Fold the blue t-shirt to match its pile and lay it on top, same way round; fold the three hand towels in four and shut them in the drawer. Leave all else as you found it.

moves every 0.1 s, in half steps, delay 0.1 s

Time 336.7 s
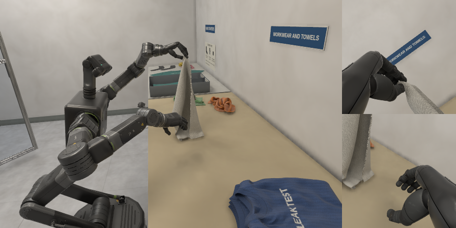C522 R499617496513588546584466543052t515513624i521581625m504581625r488581621l472583609e421596405 L519545574576564489437577509000t514462624i522448626m504452625r488453622l473451609e436570645

hold
hold
hold
hold
hold
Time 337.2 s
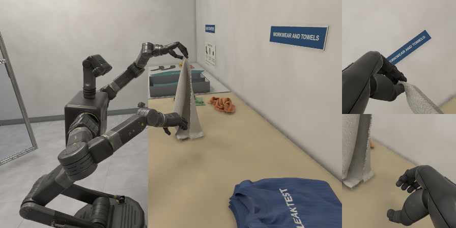C522 R499617496513588546584466543052t515513624i521581625m504581625r488581621l472583609e421596405 L519545574576564489437577509000t514462624i522448626m504452625r488453622l473451609e436570645

hold
hold
hold
hold
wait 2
R503502514508512502500t500501500i500499500m500499500r500499500l500499500 L502484504499496498500
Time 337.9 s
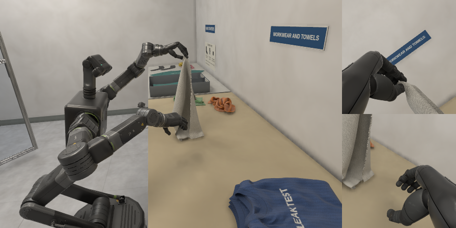C522 R499617496513588546584466543052t515513624i521581625m504581625r488581621l472583609e421596405 L519545574576564489437577509000t514462624i522448626m504452625r488453622l473451609e436570645

R508504527517522507500r500496500l500496500 L508472507500494496500
R509506536523526508500t500510499i500495500m500497500 L513464507499494494500
R510504535524526507500t500502500i500498500r500498500l500498500 L515464506499494494500
R509504536523526505500t500506500i500497500r500499500l500499500e520488507 L514462504499492494500
R509504536523526505500t501516497i500491499m500494499 L512462505501492493500
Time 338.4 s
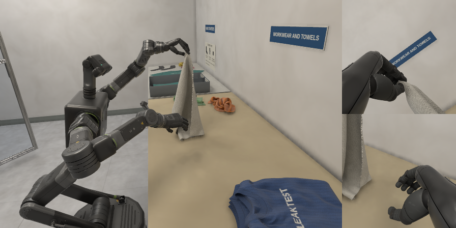C522 R502618503518581556592466521044t515519624i521577625m504578625r488578621l472579609e426595407 L523538575579561493439579506000t514462624i522448626m504452625r488453622l473451609e438567640

R508502535524526507500t500503500i500498500m500499500 L512464505501492493500
R510504535524528507500t500494501i500501500 L513466507501492493500
R510504535524528507500 L514464504499492494500e501482481
R509504536524526507500 L512464505499492494500
R509504536524526507500 L512462505501492493500
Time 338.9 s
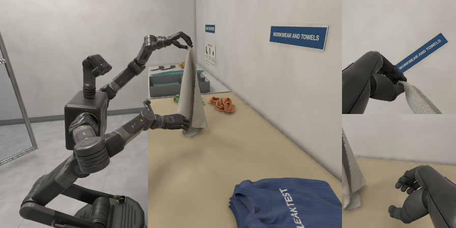C522 R505620512527569566595470492043t515519625i521576625m504577625r488577621l472579609e435594411 L527529576582557499443582502000t514462624i522448626m504452625r488453622l473451609e439563635

R509504536524526507500 L512464505501492493500
R509504538524528507500 L513464507501492493500
R509504538524528507500 L513464507499494494500
R508504539524526507500e558498548 L513464507499494494500
R507504537524526507500 L512464505499492494500
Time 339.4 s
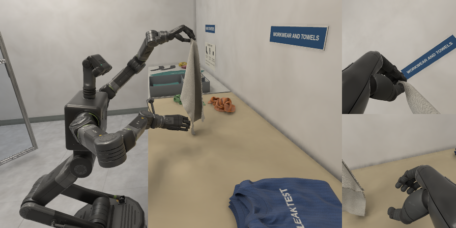C522 R508621521540557572592481465044t515518625i521576625m504577625r488577621l472579609e449595421 L531520577585553504447585499000t514462624i522448626m504452625r488453622l473451609e440559630

R507502537523526505500 L512464505501492493500
R507506537523526508500e558522560 L514464504501492493500
R509506538523526508500e556534561 L514464504500492491500
R508506535522524506500e549542560 L512466505499492494500
R504502523515516503500e531530540 L506478503500496496500
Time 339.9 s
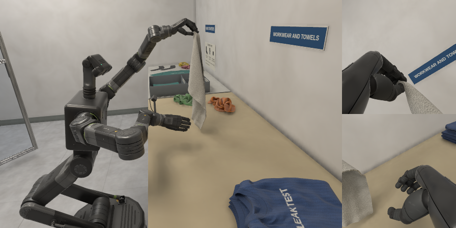C522 R511622530553545572582496442044t515518625i521576625m504577625r488577621l472579609e462600435 L535512578587548510452588495000t514462624i522448626m504452625r488453622l473451609e441556623

Re511514517 L499488503
hold
hold
hold
hold
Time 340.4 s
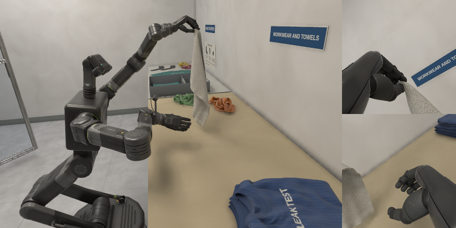C522 R512622532556542572579500439044t515518625i521576625m504577625r488577621l472579609e464602437 L536510578588547511453588495000t514462624i522448626m504452625r488453622l473451609e441555622

hold
hold
hold
hold
hold
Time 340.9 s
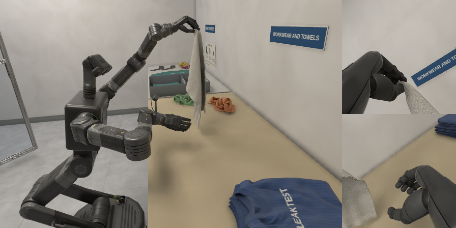C522 R512622532556542572579500439044t515518625i521576625m504577625r488577621l472579609e464602437 L536510579588547511453588495000t514462624i522448626m504452625r488453622l473451609e441556622

hold
hold
hold
hold
hold
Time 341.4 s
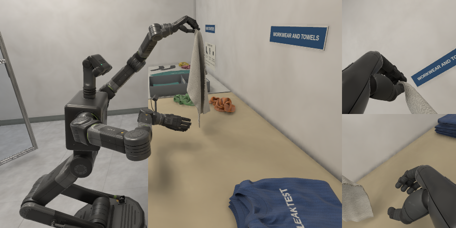C522 R512622532556542572579500439044t515518625i521576625m504577625r488577621l472579609e464602437 L536510579588547511453588495000t514462624i522448626m504452625r488453622l473451609e441556622

hold
hold
hold
hold
hold
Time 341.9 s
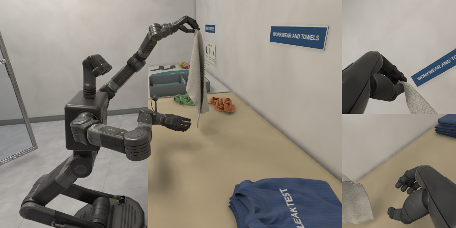C522 R512622532556542572579500439044t515518625i521576625m504577625r488577621l472579609e464602437 L536510579588547511453588495000t514462624i522448626m504452625r488453622l473451609e441556622

hold
hold
hold
hold
hold
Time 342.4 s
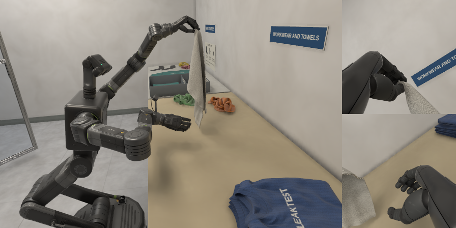C522 R512622532556542572579500439044t515518625i521576625m504577625r488577621l472579609e464602437 L536510579588547511453588495000t514462624i522448626m504452625r488453622l473451609e441556622

hold
hold
hold
hold
hold
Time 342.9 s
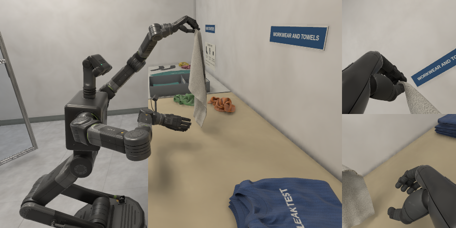C522 R512622532556542572579500439044t515518625i521576625m504577625r488577621l472579609e464602437 L536510579588547511453588495000t514462624i522448626m504452625r488453622l473451609e441556622

hold
hold
hold
hold
hold
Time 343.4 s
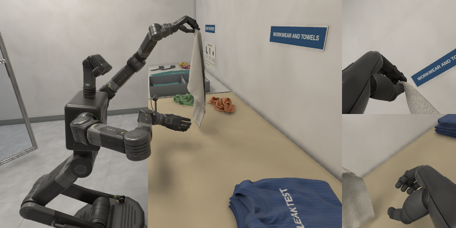C522 R512622532556542572579500439044t515518625i521576625m504577625r488577621l472579609e464602437 L536510579588547511453588495000t514462624i522448626m504452625r488453622l473451609e441556622

hold
hold
hold
hold
hold
